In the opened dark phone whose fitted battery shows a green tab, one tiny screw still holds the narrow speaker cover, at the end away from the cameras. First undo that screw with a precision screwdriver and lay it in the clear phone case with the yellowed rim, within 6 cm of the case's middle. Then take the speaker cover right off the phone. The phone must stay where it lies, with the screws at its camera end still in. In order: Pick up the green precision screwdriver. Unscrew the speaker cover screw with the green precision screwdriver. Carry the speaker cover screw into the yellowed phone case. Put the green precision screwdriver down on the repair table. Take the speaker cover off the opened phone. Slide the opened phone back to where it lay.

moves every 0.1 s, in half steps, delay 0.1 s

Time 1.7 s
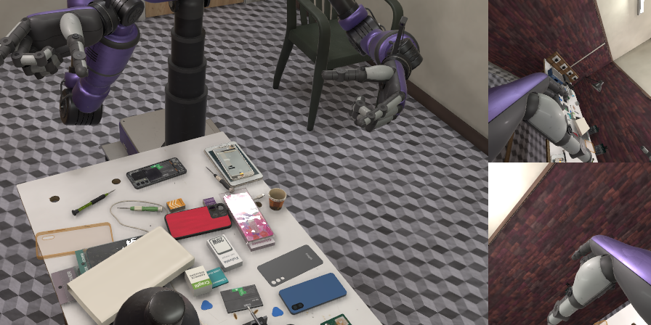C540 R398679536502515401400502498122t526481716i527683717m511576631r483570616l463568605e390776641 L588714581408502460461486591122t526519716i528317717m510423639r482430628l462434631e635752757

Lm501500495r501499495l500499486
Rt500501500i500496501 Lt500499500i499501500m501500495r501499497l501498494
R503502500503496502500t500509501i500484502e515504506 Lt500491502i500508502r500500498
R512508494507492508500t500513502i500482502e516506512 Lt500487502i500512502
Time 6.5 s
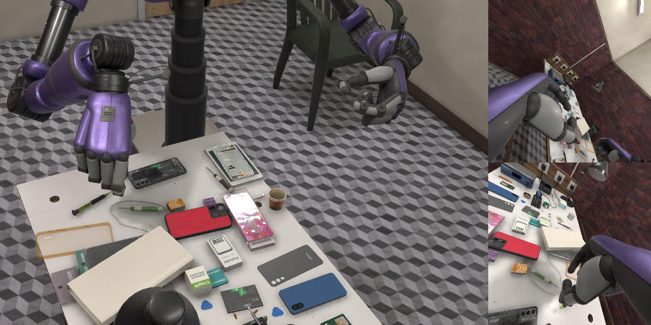C540 R442758530500600500503500400008t530557695i531607698m511576630r483570616l463568604e360757621 L588714581408502460460486591010t529444696i530391698m511424630r483430616l463432605e635752757

L496494502500500503500
L497492500
L496490499501500506500
L496488499501500508500
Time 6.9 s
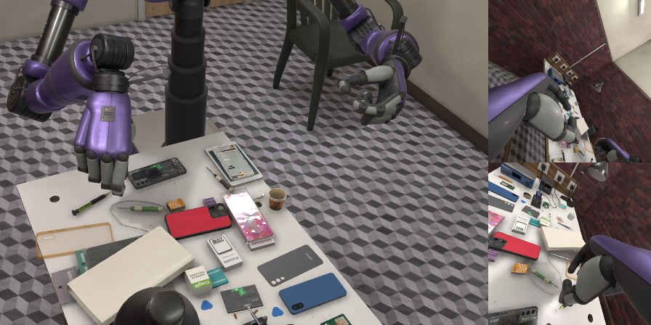C540 R442758530500600500503500400008t530557695i530607698m511576630r483570616l463568604e360757621 L587713581408501460461485591010t529444696i530391698m511424630r483430616l463432605e635752757

L493486500503500510500e496500479
L493482500503500512500e497496480
L491480498502500514500e496498479
L491478498504500515500
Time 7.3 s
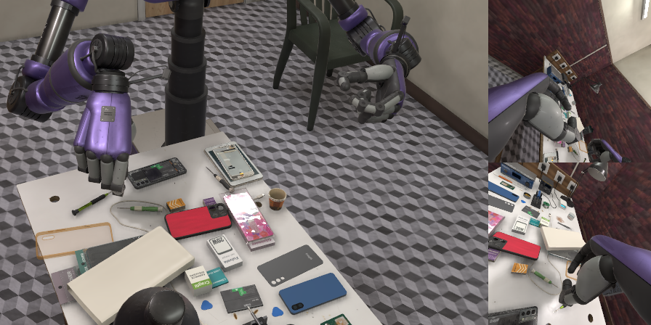C540 R442758530500600500503500400008t530557695i530607698m511576630r483570616l463568604e360757621 L586710581408495461462480591010t529444696i530391698m511424630r483430616l463432605e635752756

L491478496505500516500
L491472496506500519500e492500477
L488472496506500522500e494498478
L488470496505500524500e492498477
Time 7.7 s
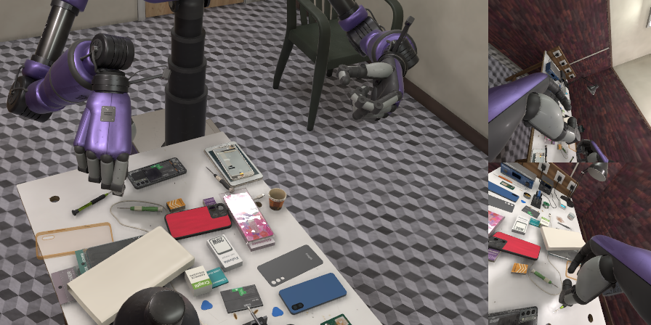C540 R442758530500600500503500400008t530557695i530607698m511576630r483570616l463568604e360758620 L585704579410484461466472590010t529444696i530391698m511424630r483430616l463432605e635752755

L489468494506500525500e491500476
L491466496508502526500e492500474
L489466494508502529500e492500474
L490468493508502529500e490500473
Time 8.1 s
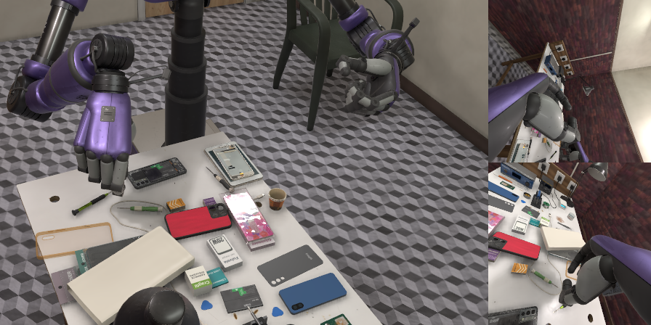C540 R442758530500600500503500400008t530557695i530607698m511576630r483570616l463568604e360758621 L583696577415466460474460588010t529444696i530391698m511424630r483430616l463432605e635751753

L490466493509502532500e490500473
L490464493510504533500e490498473
L490466493512504534500e490498473
Rm499501500 L492466491513504537500e490500473
